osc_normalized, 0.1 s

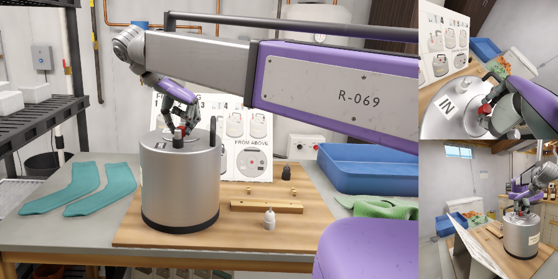R 551 451 252, 0 0 -100, 25 -97 0, 17, tips 16 30 122, 24 62 122, 6 62 123, -8 29 65, -17 31 57. Base. Camera -218 324 490, 94 7 -32, 8 -100 3

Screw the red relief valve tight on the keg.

[0.003, -0.001, -0.002, -0.001, 0.000, 0.294, 0.62, 0.000, 0.000, 0.000, 0.000, 0.000, 0.000, 0.000, 0.000, 0.000, 0.000, 0.000, 0.000, 0.000, 0.000, 0.000, 0.000, 0.000, 0.000]
